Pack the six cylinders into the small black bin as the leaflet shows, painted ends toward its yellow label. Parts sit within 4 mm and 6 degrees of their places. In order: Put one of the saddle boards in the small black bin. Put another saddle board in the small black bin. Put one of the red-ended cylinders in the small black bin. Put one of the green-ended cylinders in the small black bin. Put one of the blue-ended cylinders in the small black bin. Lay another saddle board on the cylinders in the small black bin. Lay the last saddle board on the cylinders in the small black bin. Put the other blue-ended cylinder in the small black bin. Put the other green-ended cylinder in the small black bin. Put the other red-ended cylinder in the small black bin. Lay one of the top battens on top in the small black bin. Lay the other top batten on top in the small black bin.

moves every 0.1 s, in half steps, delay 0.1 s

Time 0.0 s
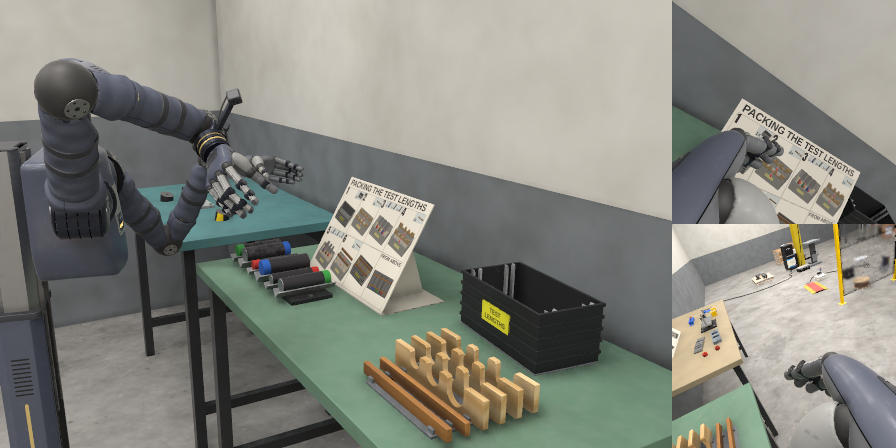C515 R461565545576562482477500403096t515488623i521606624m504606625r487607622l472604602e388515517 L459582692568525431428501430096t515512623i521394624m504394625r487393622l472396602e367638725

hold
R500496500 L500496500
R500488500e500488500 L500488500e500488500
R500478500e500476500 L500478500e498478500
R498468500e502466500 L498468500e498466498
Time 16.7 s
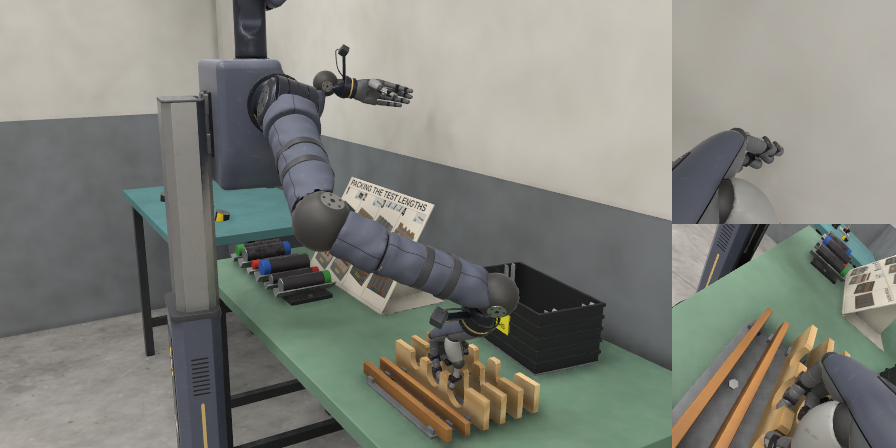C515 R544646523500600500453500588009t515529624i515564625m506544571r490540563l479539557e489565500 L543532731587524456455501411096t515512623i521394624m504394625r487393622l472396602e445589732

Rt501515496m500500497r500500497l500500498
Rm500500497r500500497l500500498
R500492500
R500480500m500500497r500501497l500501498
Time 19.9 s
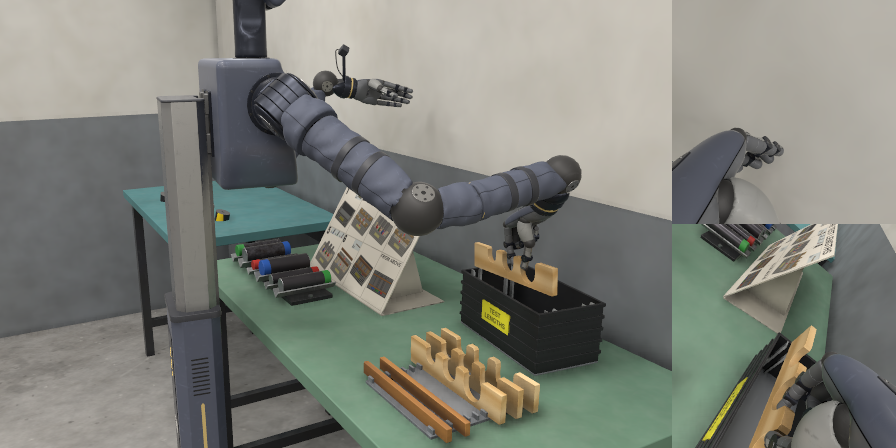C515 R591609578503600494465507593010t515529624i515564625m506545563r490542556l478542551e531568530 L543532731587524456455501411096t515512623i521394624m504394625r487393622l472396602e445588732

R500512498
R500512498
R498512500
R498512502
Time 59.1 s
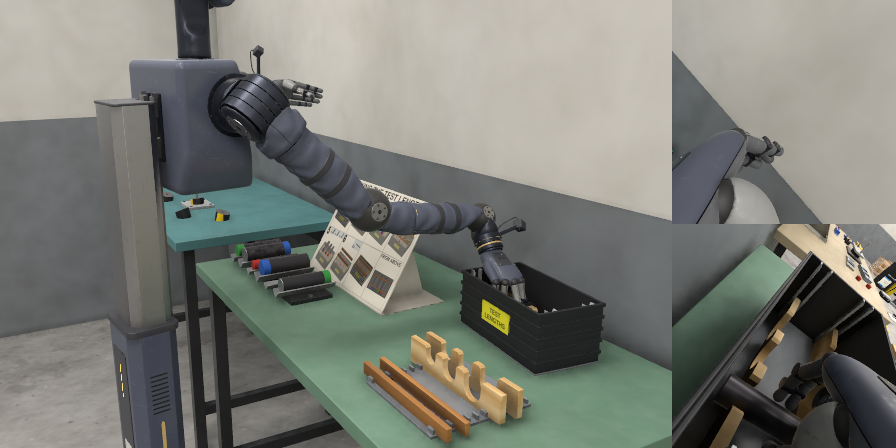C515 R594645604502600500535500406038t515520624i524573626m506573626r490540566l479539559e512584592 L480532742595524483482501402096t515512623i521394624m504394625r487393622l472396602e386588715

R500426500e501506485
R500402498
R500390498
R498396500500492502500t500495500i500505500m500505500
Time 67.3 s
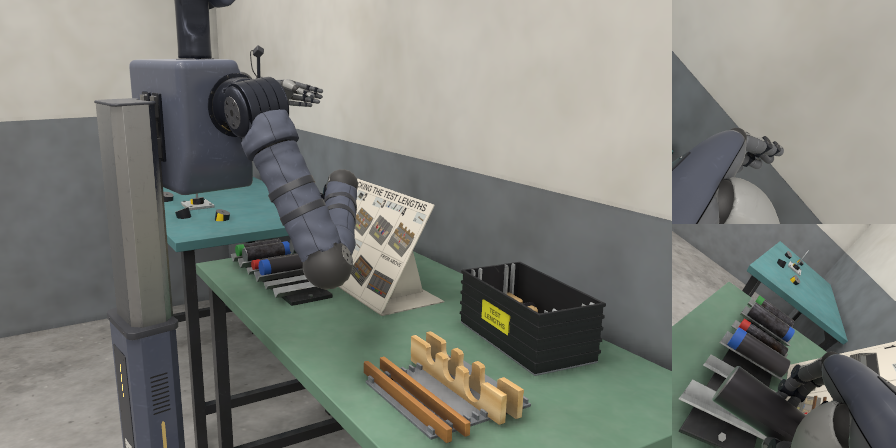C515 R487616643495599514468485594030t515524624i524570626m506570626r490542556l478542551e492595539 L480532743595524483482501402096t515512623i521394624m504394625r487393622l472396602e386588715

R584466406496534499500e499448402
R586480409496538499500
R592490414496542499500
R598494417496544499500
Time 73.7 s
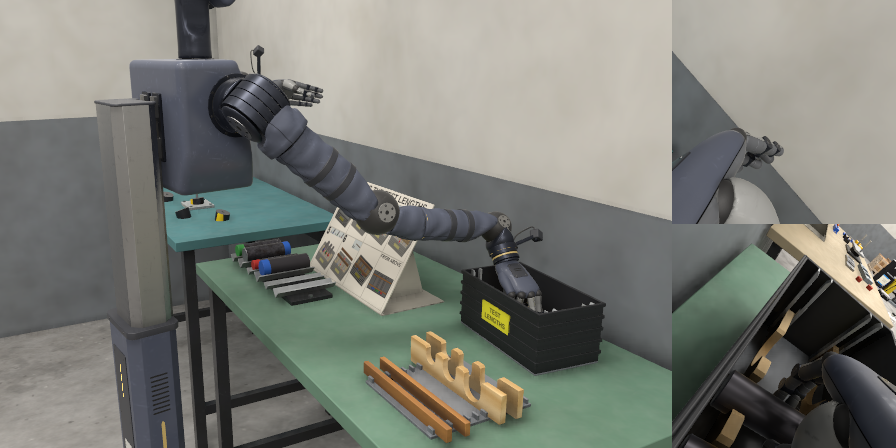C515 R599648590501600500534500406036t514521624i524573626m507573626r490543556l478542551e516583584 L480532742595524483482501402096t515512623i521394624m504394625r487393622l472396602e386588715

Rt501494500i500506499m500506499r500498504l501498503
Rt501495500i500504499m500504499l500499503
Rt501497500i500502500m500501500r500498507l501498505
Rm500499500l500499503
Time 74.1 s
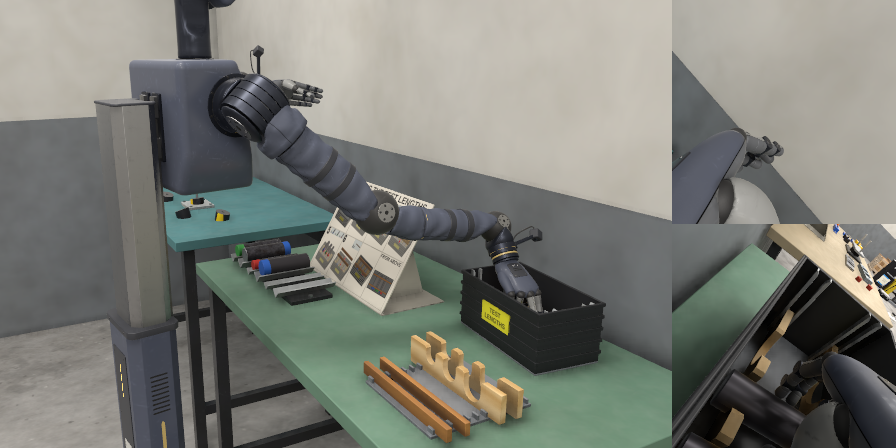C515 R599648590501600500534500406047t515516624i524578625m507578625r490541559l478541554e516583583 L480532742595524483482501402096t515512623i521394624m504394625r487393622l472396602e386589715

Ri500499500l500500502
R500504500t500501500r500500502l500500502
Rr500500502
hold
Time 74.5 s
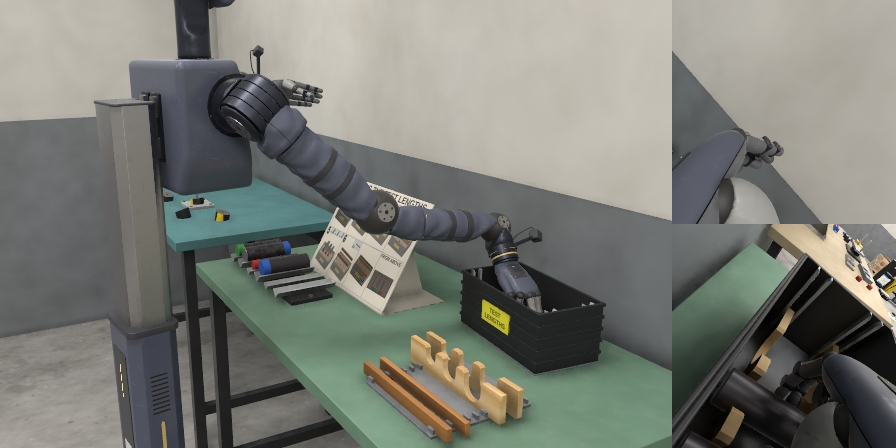C515 R599648590501600500534500406045t515516624i524577625m507577625r490540564l478540557e516583584 L480532742595524483482501402096t515512623i521394624m504394625r487393622l472396602e386589715

Rr500500502l501500502
hold
R500496498
R500484498l500499501
R500466500
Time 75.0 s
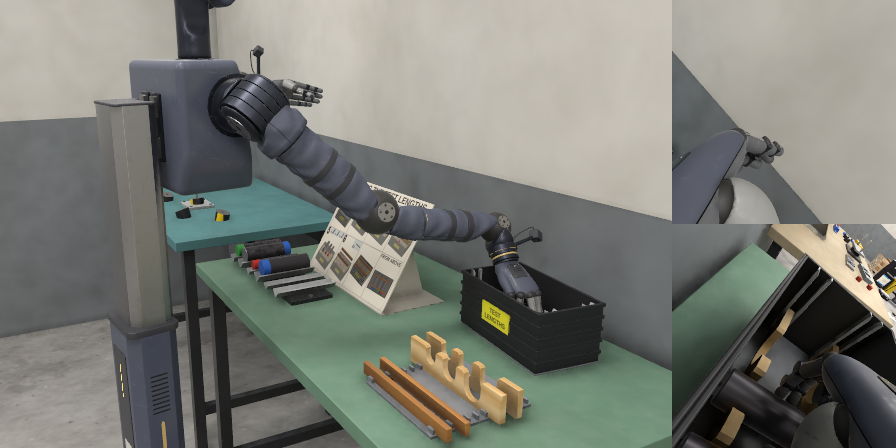C515 R599648589501600500534500406045t515517624i524577625m507577625r490540566l479540559e516583584 L480532742595524483482501402096t515512623i521394624m504394625r487393622l472396602e386589715

R500436500
R500408500
R500390500
R498386500498498500500t500495500i500505500m499505500e513490483
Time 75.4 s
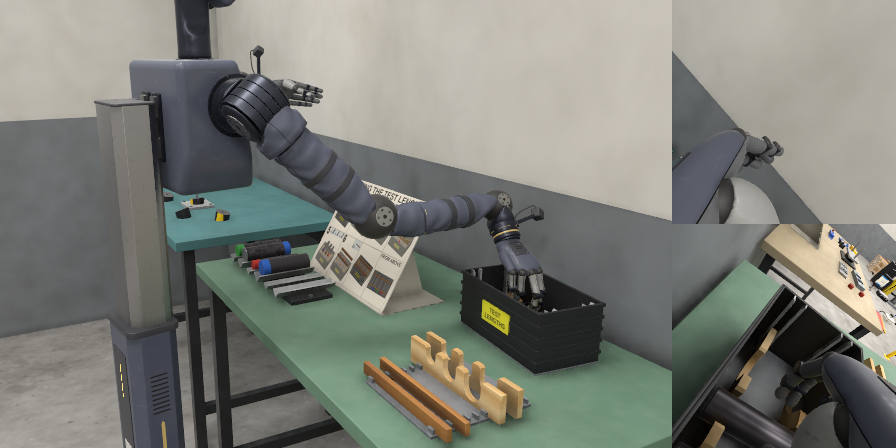C515 R599632590501600501534500406045t515517624i524577625m507577625r490540566l478539560e515584581 L480532742595524483482501402096t515512623i521394624m504394625r487393622l472396602e386589715

R492402502498486500500
R484428503498470502500t500495500
R471462507498452502500i500502500m500502500
R459486511498436502500
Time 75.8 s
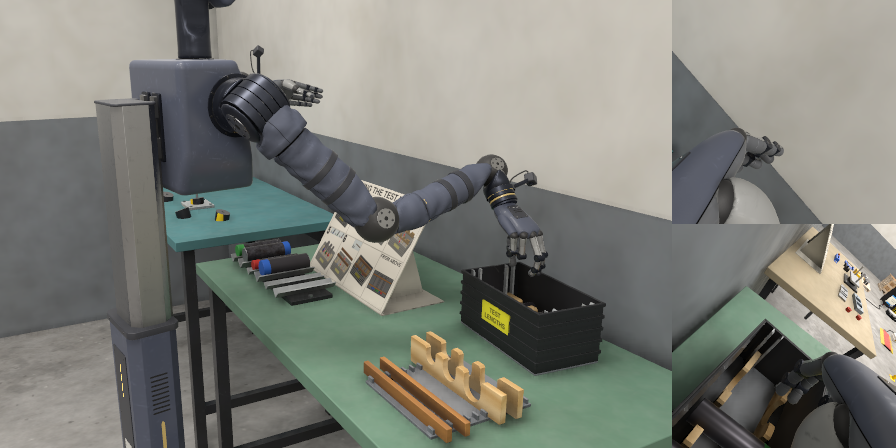C515 R597614590501600500548499412054t515512624i524581625m506582625r490540566l478539560e515585576 L480532742595524483482501402096t515512623i521394624m504394625r487393622l472396602e386589715

R452502513498430500500
R450508515498430500500
R446510516498430500500
R442510517498430500500e454518420
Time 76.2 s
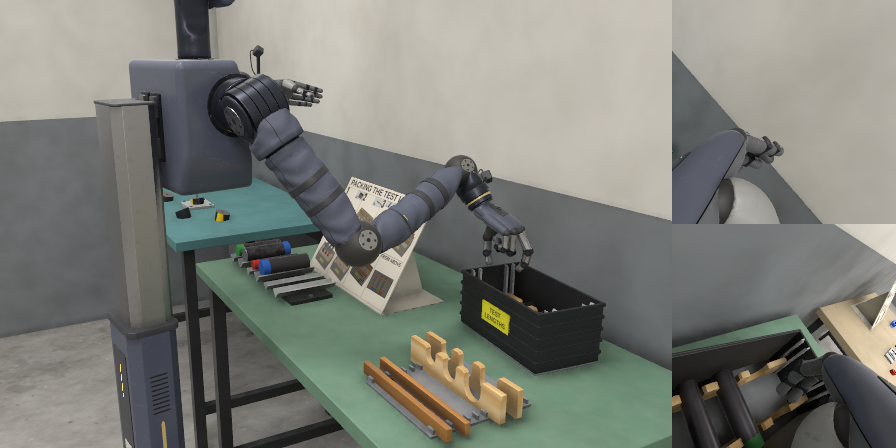C515 R586614593501600498585498447056t515511624i524582625m506582625r490540566l478539560e506593562 L480532742595524483482501402096t515512623i521394624m504394625r487393622l472396602e386589715

R437512520498430500500e455510418
R431512521500432500500e456502420
R425512523500432498500
R422510526500430498500
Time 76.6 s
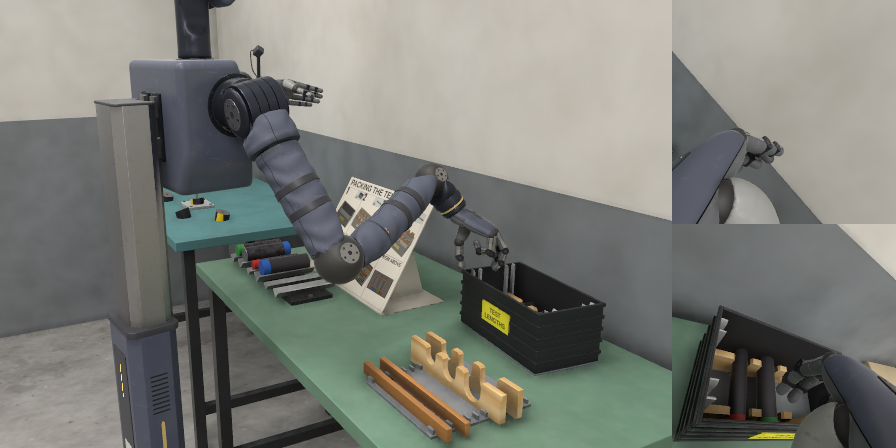C515 R572616598503600497600497497056t515511624i524582625m506582625r490540566l478539560e496596545 L480532742595524483482501402096t515512623i521394624m504394625r487393622l472396602e386588715

R416512529498430498500
R413512534498432498500
R406514537499432496500
R401514543501430496500
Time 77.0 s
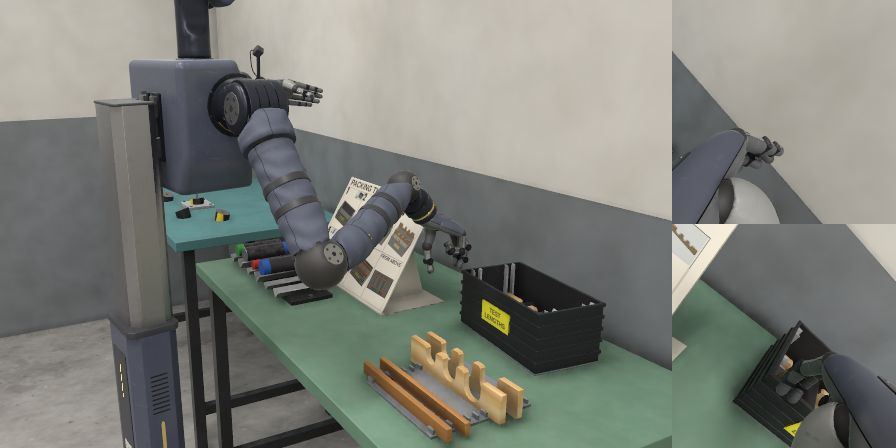C515 R554619605507600497588495547056t515511624i524582625m506582625r490540566l478539560e488593530 L480532742595524483482501402096t515512623i521394624m504394625r487393622l472396602e386588715

R394514548501432496500
R391514555501434496500
R389514562501436496500
R390514567501440496500
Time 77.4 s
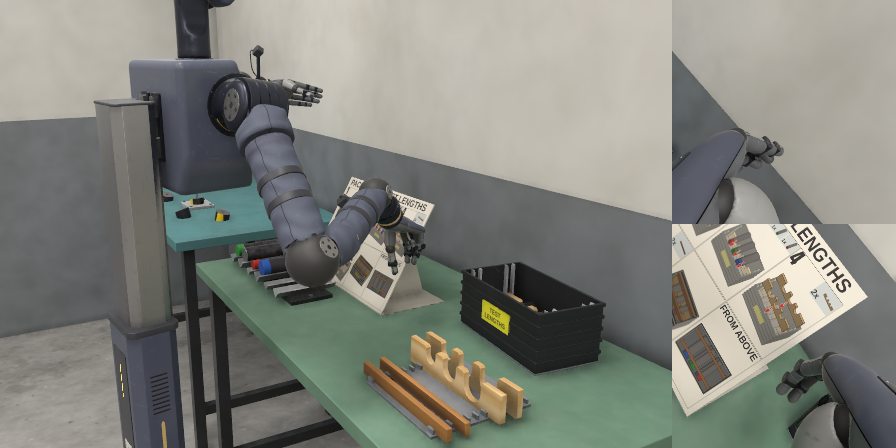C515 R530622615512599502554492584056t515511624i524582625m506582625r490540566l478539560e485588520 L480532742595524483482501402096t515512623i521394624m504394625r487393622l472396602e386588715

R391514573501444496500
R393514579503446495500
R396514585505450497500
R401514588505456497500
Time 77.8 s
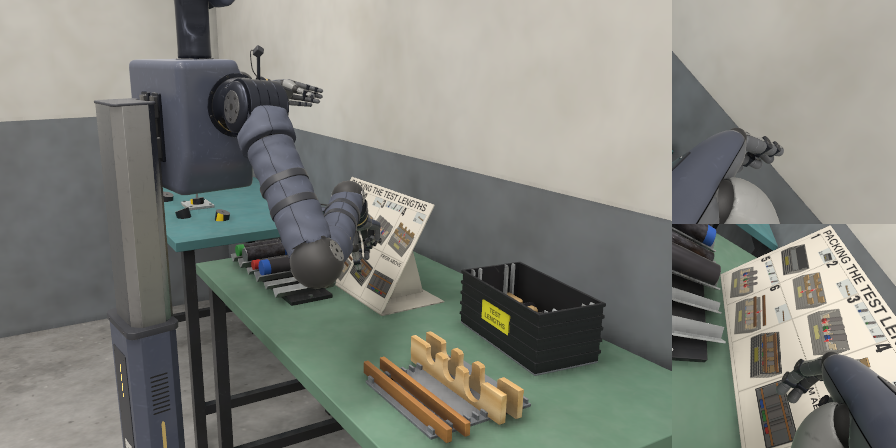C515 R507625631514599508514490598056t515511624i524582625m506582625r490540566l478539560e486590524 L480532742595524483482501402096t515512623i521394624m504394625r487393622l472396602e386588715

R404512593503460495500
R407512598503462495500
R410510600505464497500
R412510602506468499500
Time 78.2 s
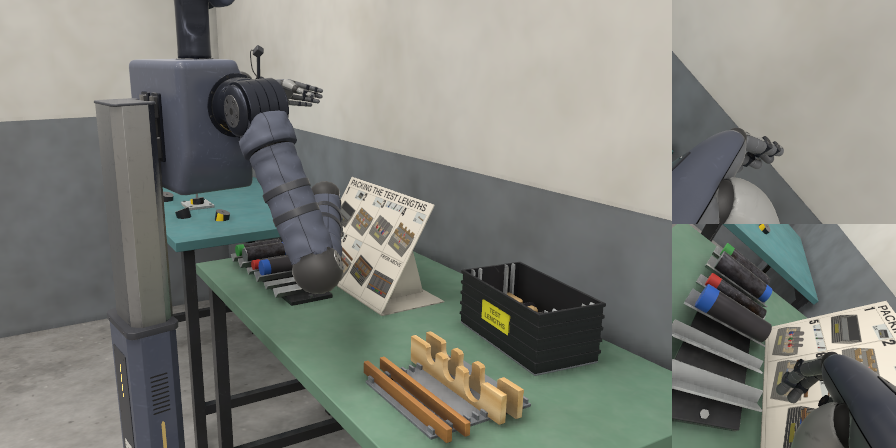C515 R486627652514598515484488598056t515511624i524582625m506582625r490540566l478539560e486599542 L480532742595524483482501402096t515512623i521394624m504394625r487393622l472396602e386588715

R416510603505470497500e480528605
R419510604505472497500
R419510606506476499500
R426510598506480499500
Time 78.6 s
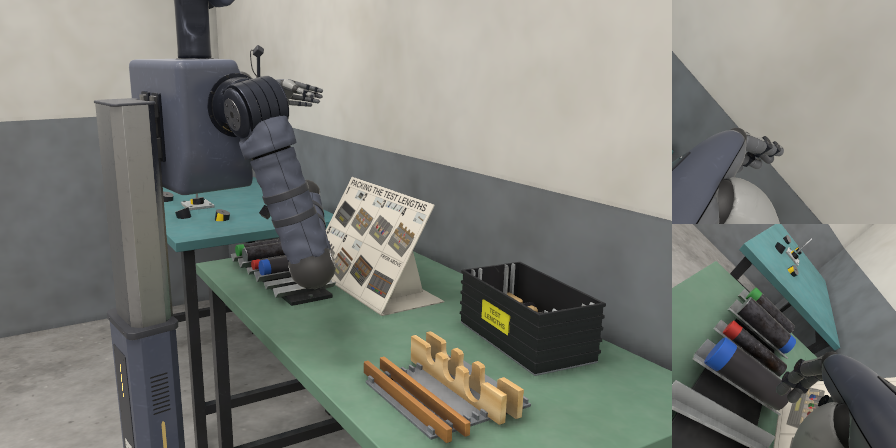C515 R467629674512597521463485592056t515511624i524582625m506582625r490540566l478539560e483605564 L480532742595524483482501402096t515512623i521394624m504394625r487393622l472396602e386588715

R447510573506484499500
R469510546504490499500
R486508520
hold
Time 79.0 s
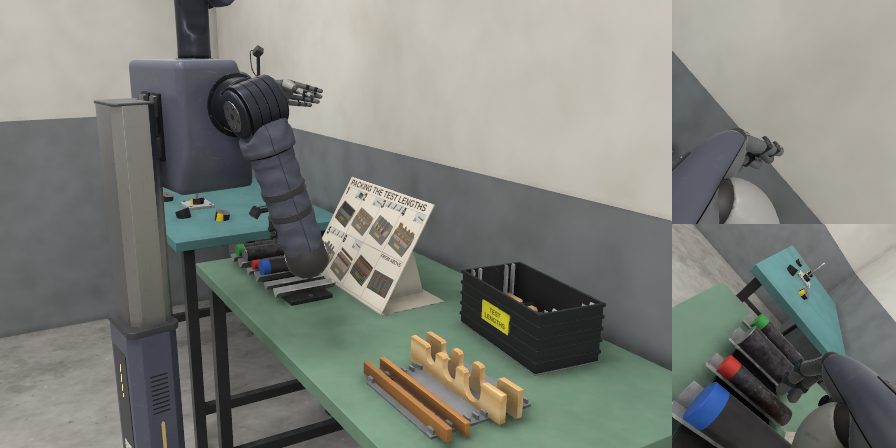C515 R457632689511596525453483587056t515511624i524582625m506582625r490540566l478539560e479606581 L480532743595524483482501402096t515512623i521394624m504394625r487393622l472396602e386588715

R502502498
R502502500
hold
hold
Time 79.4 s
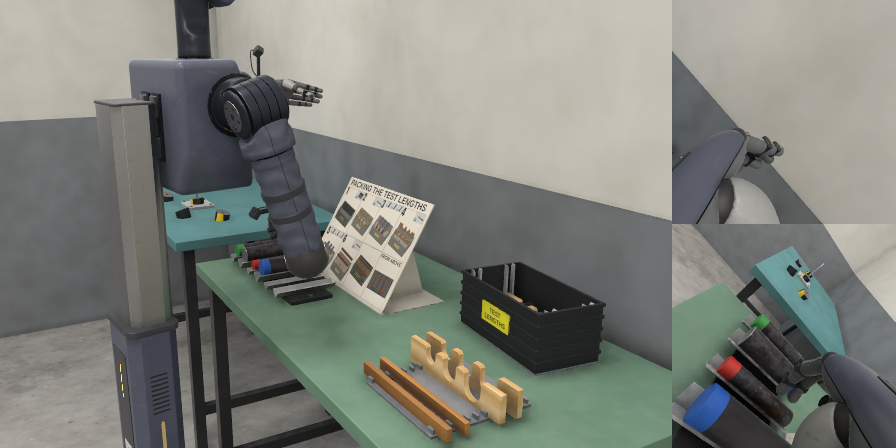C515 R457632688511596525454483587056t515511624i524582625m506582625r490540566l478539560e479606580 L480532742595524483482501402096t515512623i521394624m504394625r487393622l472396602e386588715

hold
hold
R502498500
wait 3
R502508500
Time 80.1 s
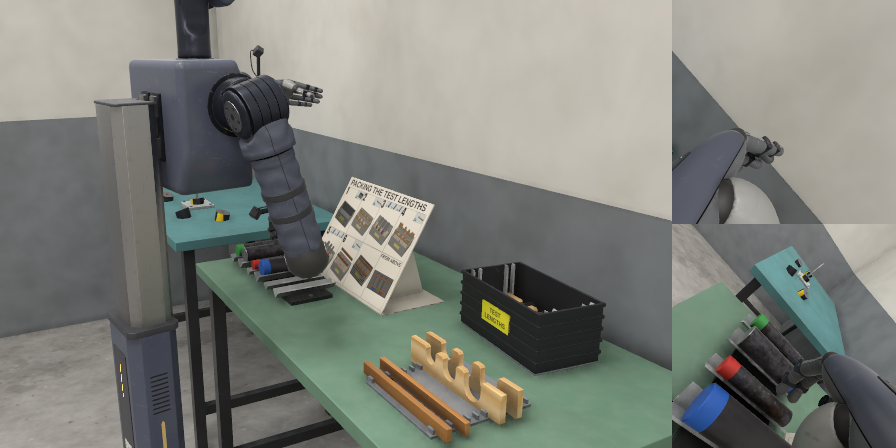C515 R457632689511596525454483587056t515511624i524582625m506582625r490540566l478539560e479606580 L480532742595524483482501402096t515512623i521394624m504394625r487393622l472396602e386588715

R504518499
R502536500
R502550500
R500556500500502500500
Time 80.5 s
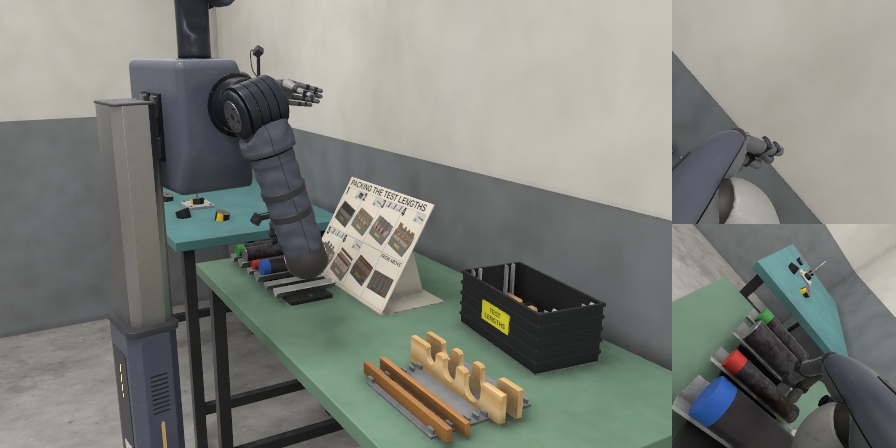C515 R458637689511596525454483587056t515511624i524582625m506582625r490540566l478539560e479606580 L480532742595524483482501402096t515512623i521394624m504394625r487393622l472396602e386588715

R500554500
R500540498
R500526498
hold
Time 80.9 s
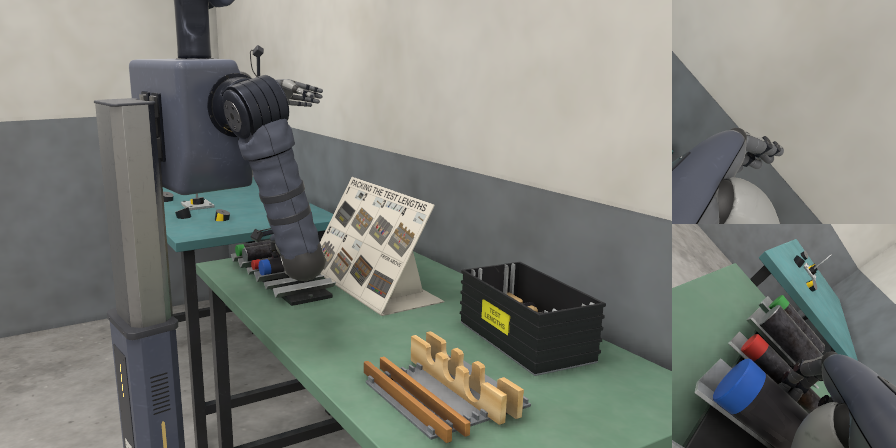C515 R458648689511596525455483587056t515511624i524582625m506582625r490540566l478539560e477606578 L480532742595524483482501402096t515512623i521394624m504394625r487393622l472396602e386588715

R500504500
R500500500
Rt500509500i500492500m500491500
Rt500513500i500488500m500488500
Rt500512500i500488500m500488500
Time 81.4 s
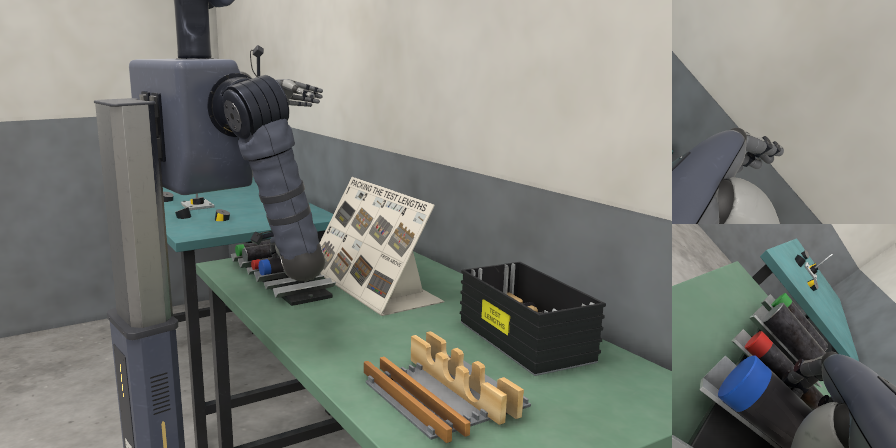C515 R458648689511596525455483587053t515513625i524581625m506581626r490540566l478539560e477606578 L480532742595524483482501402096t515512623i521394624m504394625r487393622l472396602e386588715

Ri500488500m500500499
Rt500504499i500499500m500497499l501500499
Rt501515496i499495498m500492497r500500498l501501498
Rt502527492i498489496m500485495r500500497l501500497
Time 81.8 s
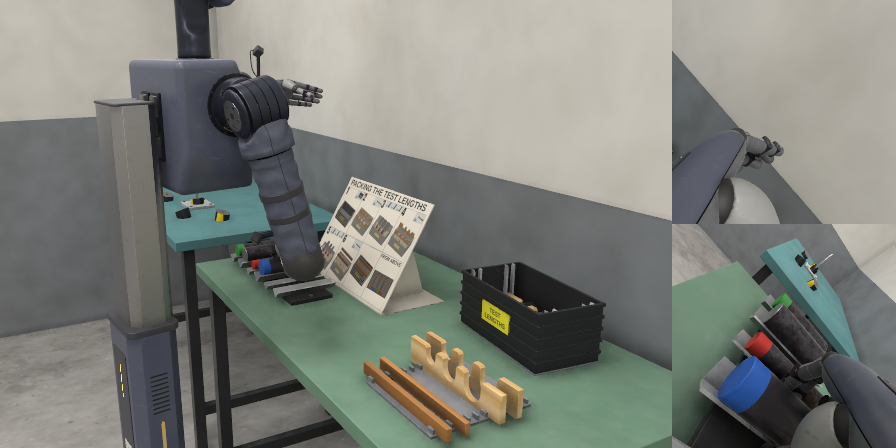C515 R458648689511596525455483587041t515519625i524573626m506575626r490540566l479539560e477606578 L480532742595524483482501402096t515512623i521394624m504394625r487393622l472396602e386588715

Rt503533490i498484496m499483494l501500497
Rt503531490r500500497l501500497
Rt503532490i498484496m499482494r500500497
Rl500500498
Rr500500497l500500498
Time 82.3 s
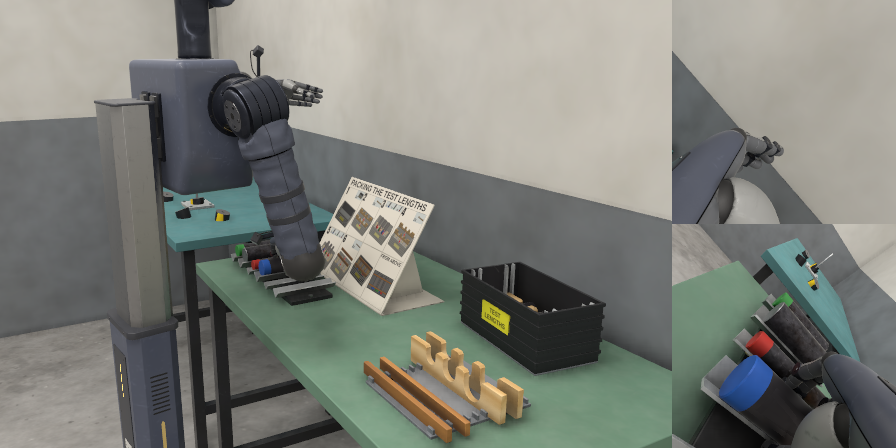C515 R458649689511596525454483587037t515521624i523572625m506574625r490540560l479539554e477606578 L480532742595524483482501402096t515512623i521394624m504394625r487393622l472396602e386588715

hold
Rr500501497l500501498
hold
R500494500
Rr500501498l500501499
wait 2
R500482500m500483495r500501499l500501499
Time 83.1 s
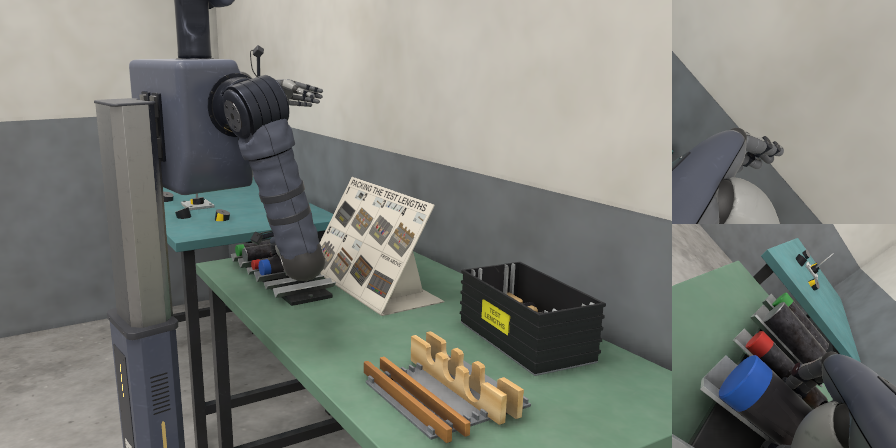C515 R458649689511596524454483587037t515521624i523572625m506574625r490542557l478541552e477606578 L480532742595524483482501402096t515512623i521394624m504394625r487393622l472396602e386588715

R500468500
R500442500
R500416500
R508380492
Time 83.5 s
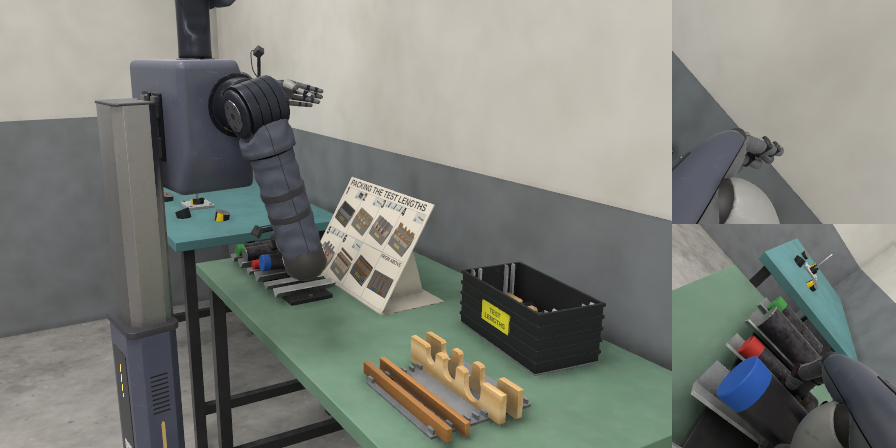C515 R458643689511596524454483587036t518520624i523571625m507572625r490542556l478542551e478606578 L480532743595524483482500402096t515512623i521394624m504394625r487393622l472396602e386588715

R520376477500500500500
R542382460
R560394446498498498500
R574398436e559480472
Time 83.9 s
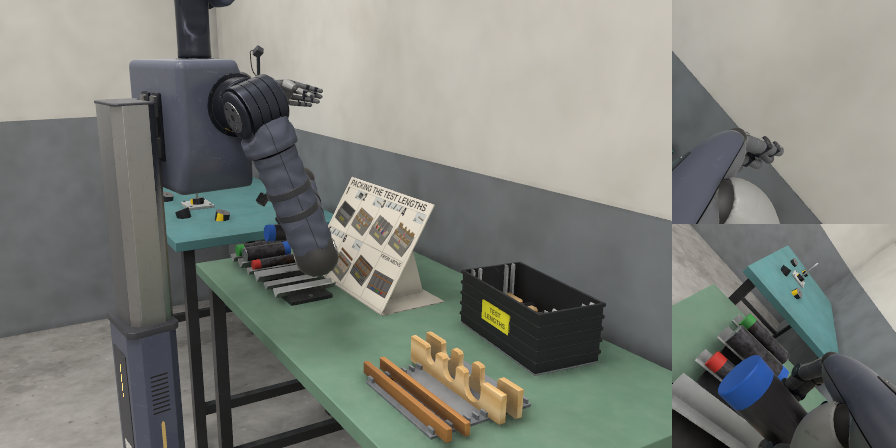C515 R466618681511597524454484587036t518520624i523571625m507572626r490542556l478542551e488603577 L480532743595524483482500402096t515512623i521394624m504394625r487393622l472396602e386588715

R577402432498500498500e561476468
R577404430e565468469
R575402432498500498500e569462470
R579410429495500497500e570460464
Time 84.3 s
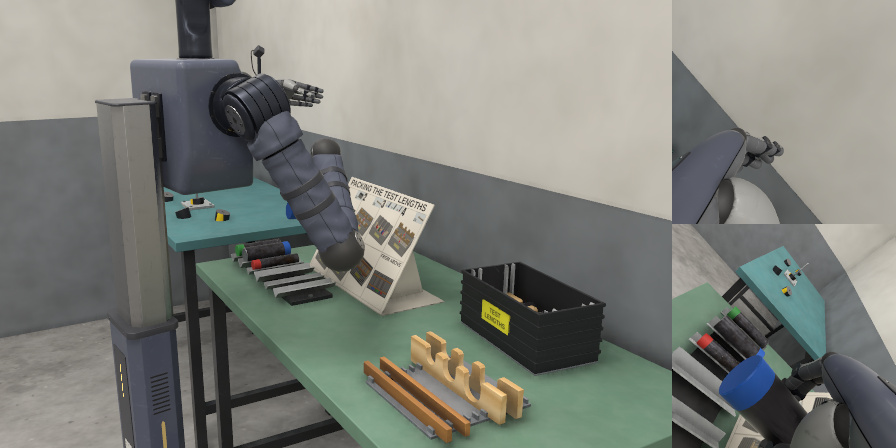C515 R481602669512597523454485588036t518520625i523571625m507572626r490542556l478542551e497599572 L480532743595524483482501402096t515512623i521394624m504394625r487393622l472396602e386588715

R584420426495500497500
R589438423496500499500
R592456418496500499500
R594474416495500497500
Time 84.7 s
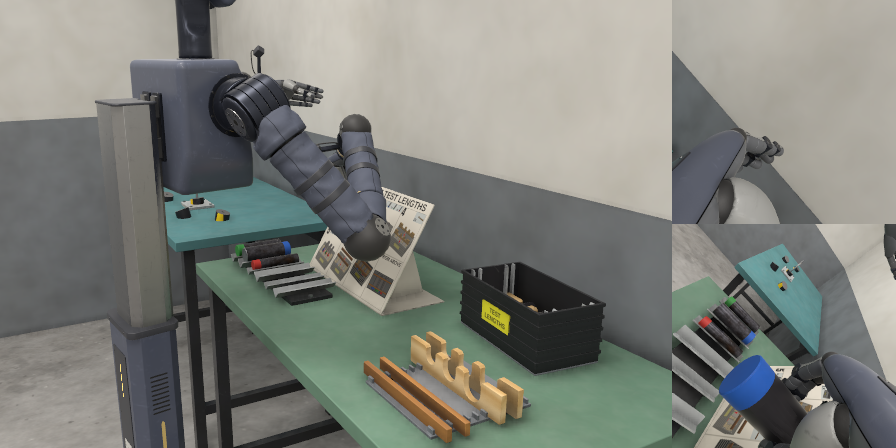C515 R499589653512597520453488588036t518521624i523571625m507572626r490542556l478542551e510590561 L480532743595524483482500402096t515512623i521394624m504394625r487393622l472396602e386588715

R592484418
R592488418497500497500e504466417
R592490418495500497500e500468426
R591490420e502462434
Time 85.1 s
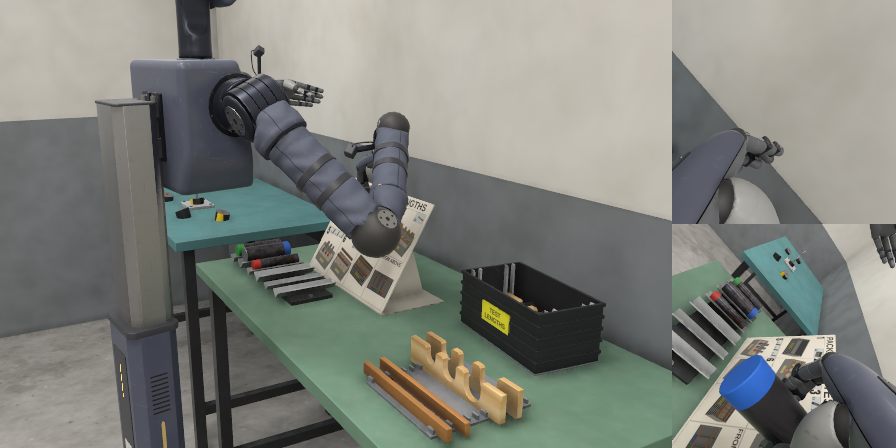C515 R520588636514597518453491588036t518521624i523571625m507572626r490542556l478542551e513582542 L480532742595524483482501402096t515512623i521394624m504394625r487393622l472396602e386588715

R591488420495500497500
R590488418
R590488418495500497500
R590488418495500497500
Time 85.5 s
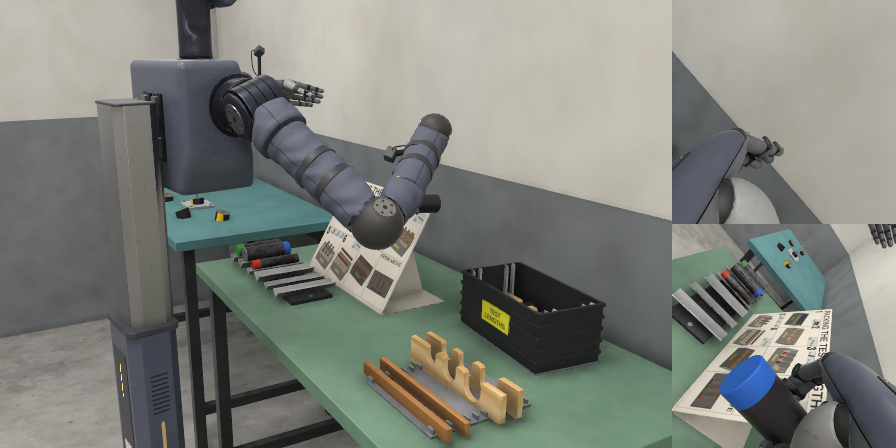C515 R540588619515598516453493588036t518521624i523571625m507572626r490542556l478542551e512574530 L480532742595524483482501402096t515512623i521394624m504394625r487393622l472396602e386588715

R588488419495500497500
R588494419495500497500
R589504421
R587522421495500497500
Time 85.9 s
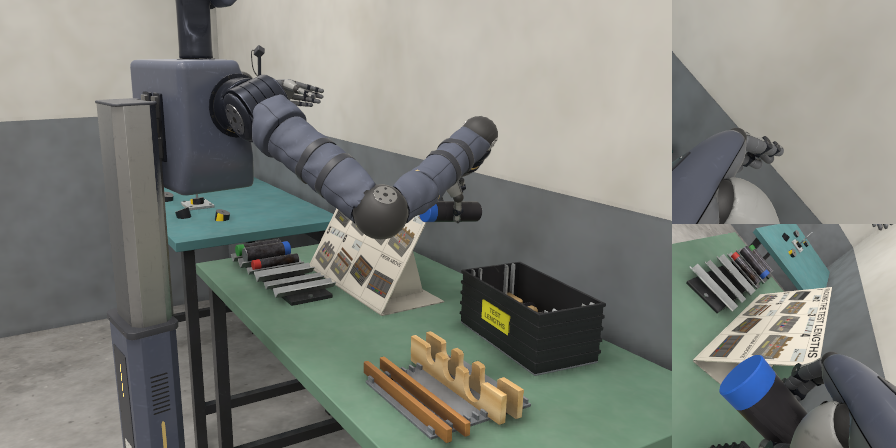C515 R561589601516598513452496588035t518521624i523571625m507572626r490542556l478542551e513568524 L480532742595524483482501402096t515512623i521394624m504394625r487393622l472396602e386588715

R582542424495500495500
R573560433
R561570441495500497500
R540568460
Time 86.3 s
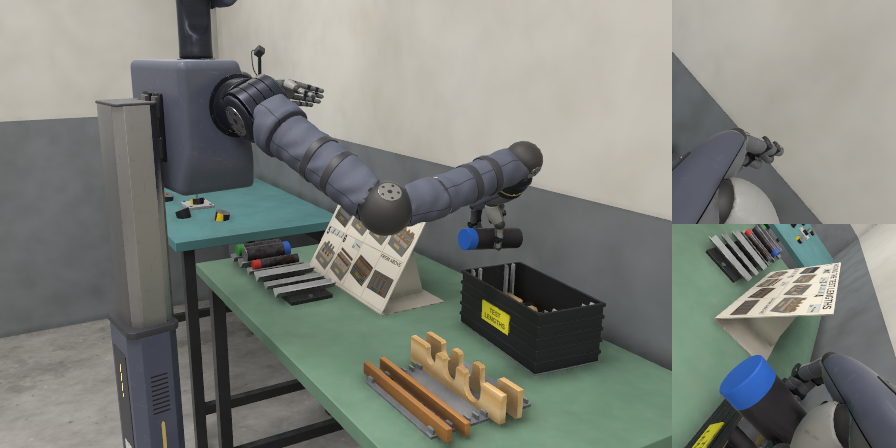C515 R580605584517598511452498588036t518521624i523571625m507572626r490542556l478542551e516567527 L481532742595525483482501402096t515512623i521394624m504394625r487393622l472396602e386588715

R521556477
R505534493
R498512498
R494496501
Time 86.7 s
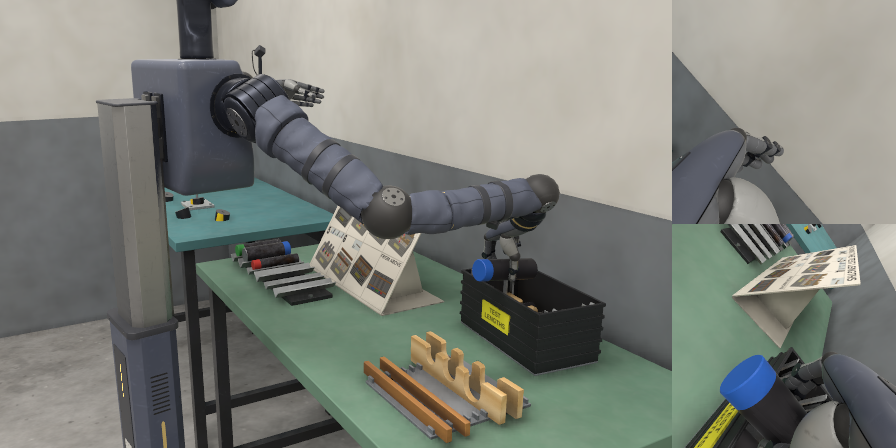C515 R584615581517598511452499588036t518521624i523571625m507572626r490542556l478542551e517569530 L481532742595525483482501402096t515512623i521394624m504394625r487393622l472396602e386588715

hold
hold
hold
B504500497
B516500489
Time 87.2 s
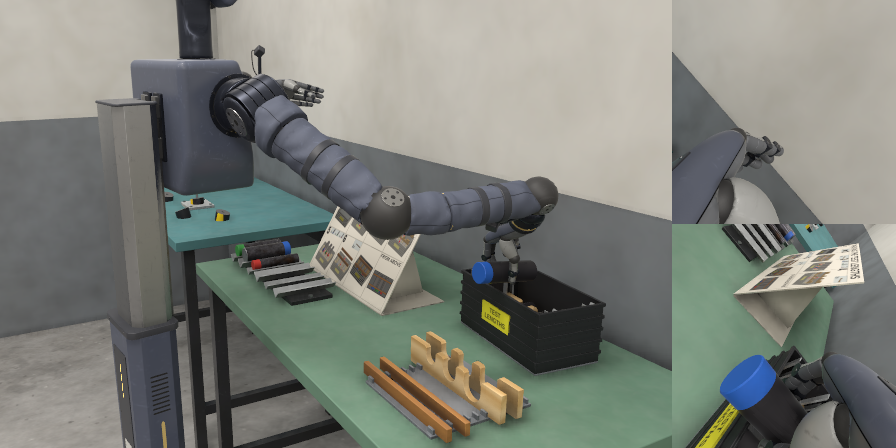C515 R584616581518598510452500588036t518521624i523571625m507572626r490542556l478542551e517570531 L481532742595525483482501402096t515512623i521394624m504394625r487393622l472396602e386588715

B532499478
R503490503 L506504507 B544499469
B551498466
R505492503 B550498467
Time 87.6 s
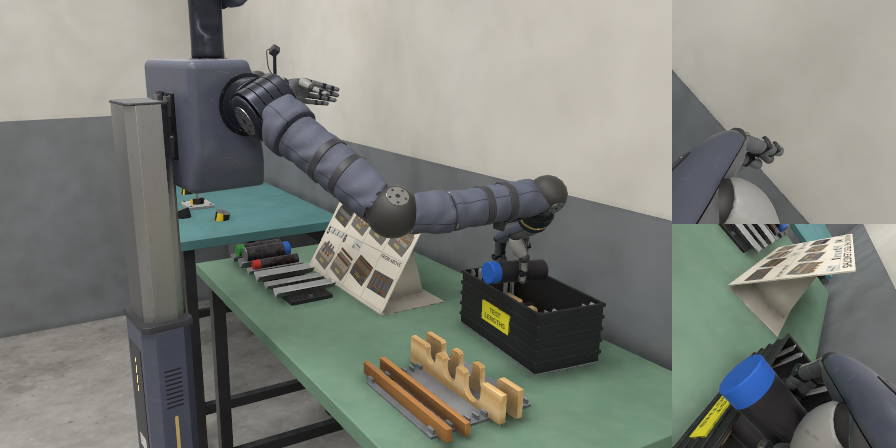C515 R591615578519598509457500590035t518521625i523571625m507572626r490542556l478542551e522569531 L496531744594524478477501403096t515512623i521394624m504394625r487393622l472396602e402588723

L496498499 B542499472
B527499483
R482476500 B511500492
L470492496
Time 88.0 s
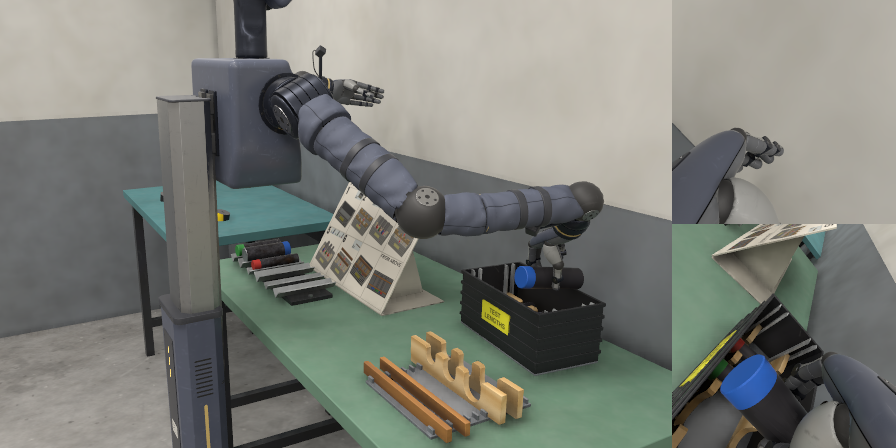C515 R606617573518598507465500593035t518521625i523571625m507572626r490542556l478542551e531569532 L527533747592525470469500405096t515512623i521394624m504394625r487393622l472396602e427588733

hold
hold
hold
hold
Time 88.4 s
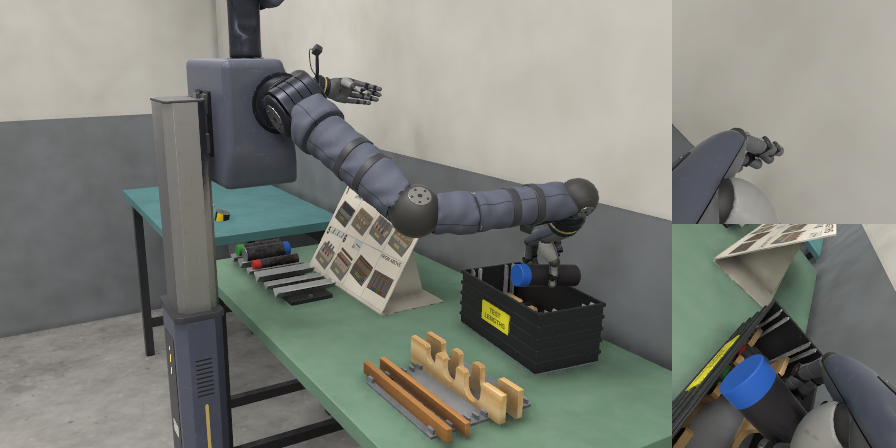C515 R603615572520598508465500594035t518521625i523571625m507572626r490542556l478542551e531569532 L522531746592524470469501405096t515512623i521394624m504394625r487393622l472396602e427588733

hold
hold
hold
L486496501
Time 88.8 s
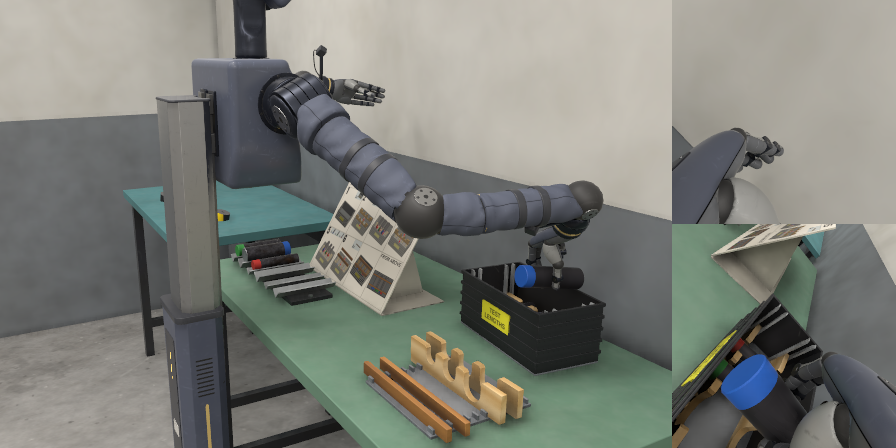C515 R605617573519598507465500594036t518521625i523571625m507572626r490542556l478542551e531570533 L525532747592525470469500405096t515512623i521394624m504394625r487393622l472396602e427589733

R494488501 L495500503
R497492503503498493500
R496496501504496489500
R492508500505494485500
